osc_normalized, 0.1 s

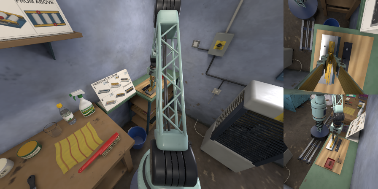R 566 -646 922, 0 0 -100, 100 1 0, 15. Base. Camera 36 147 1600, 50 -57 -65, -75 -66 0

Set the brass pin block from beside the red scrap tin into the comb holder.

[0.002, 0.000, -0.007, 0.000, 0.000, 0.000, 1.00, 0.000, 0.000, 0.000]
